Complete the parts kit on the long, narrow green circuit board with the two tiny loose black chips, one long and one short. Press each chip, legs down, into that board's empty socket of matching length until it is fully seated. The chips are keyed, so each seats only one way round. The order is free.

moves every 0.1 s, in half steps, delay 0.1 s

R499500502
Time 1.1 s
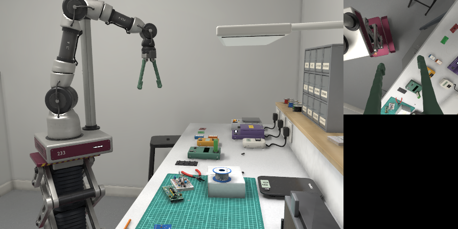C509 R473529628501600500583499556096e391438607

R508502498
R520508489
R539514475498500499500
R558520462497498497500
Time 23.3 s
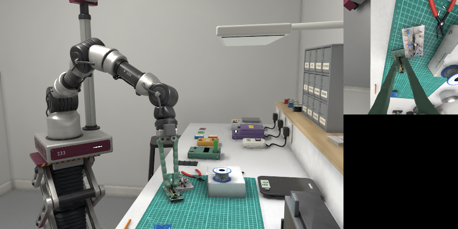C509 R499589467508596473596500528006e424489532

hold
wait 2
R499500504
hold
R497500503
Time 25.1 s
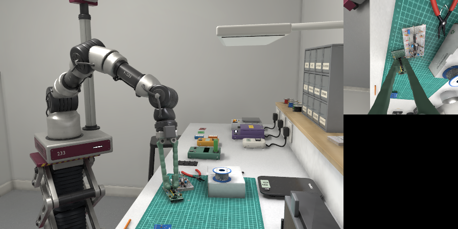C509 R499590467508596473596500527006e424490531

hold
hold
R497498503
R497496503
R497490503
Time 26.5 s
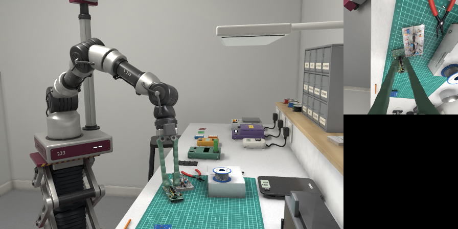C509 R499588467508596474596500527005e424489532

hold
R497496505
R497500505
R497506505
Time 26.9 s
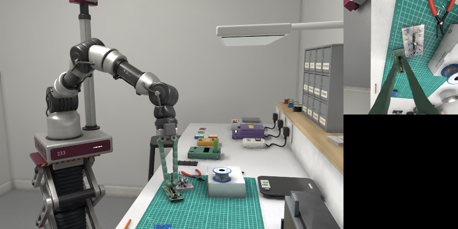C509 R499588467508596474596500527000e424489532

R499512502
R499514502
R499520502
R498526501
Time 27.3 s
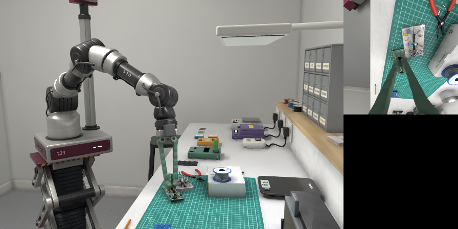C509 R499589467508596473596500527000e424490532

R498530501e519562476
R498534499
R498536499
hold
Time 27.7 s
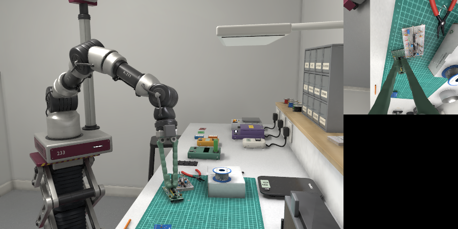C509 R499589467508596473596500527000e424490531

hold
hold
R499516502
R499492504501500502516
R502456508500498500500
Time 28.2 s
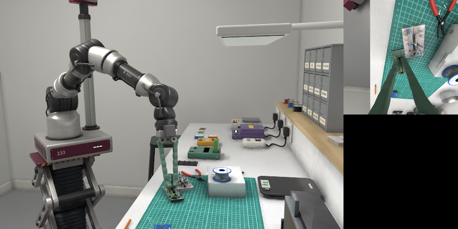C509 R499589467507596474596501527005e424490531

R508418514499494498500
R526410528501482498500
R552430540503472497500
R572458551503464495500
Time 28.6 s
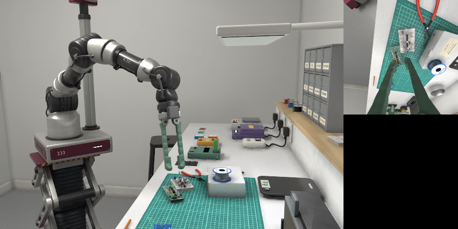C509 R505573472512596476592499539022e423484535

R579478562500458494500
R582490565500456492500e544562493
R586498566499456490500
R583500563499458490500
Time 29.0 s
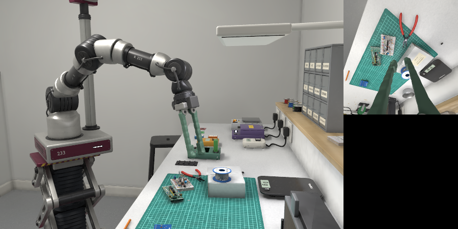C509 R521570484522596481577495563022e427486536

R584498565497456490500
R584496567495456489500
R581500563494458487500
R581506563492458486500
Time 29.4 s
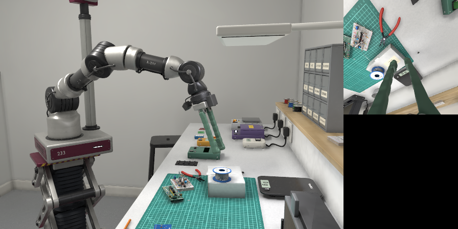C509 R543570498535593489549492587022e437494539

R581520561492458486500
R567544550490458486500
R549562537490460484500
R529556523490464484500
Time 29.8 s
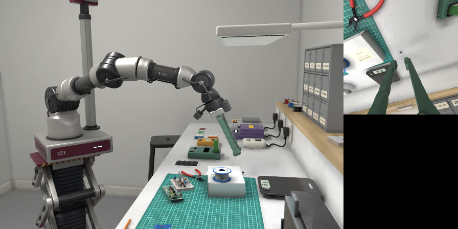C509 R557577508545589495523495597022e443502541

R514542513490470486500
R506524507494480491500
R503512503497490495500
R502506501
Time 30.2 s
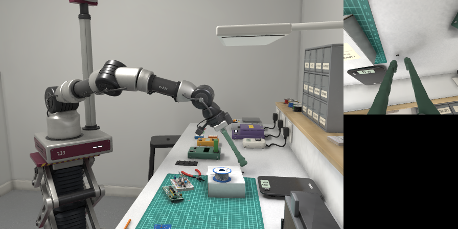C509 R562586509552585499503499600022e443510538

R501502502
R499498504
hold
hold
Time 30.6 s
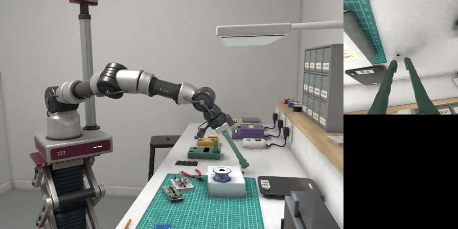C509 R562587509552585499503500600022e444512538

R497510503499502498493
R496522499
R496526501498502499500
R496520501
R495512505
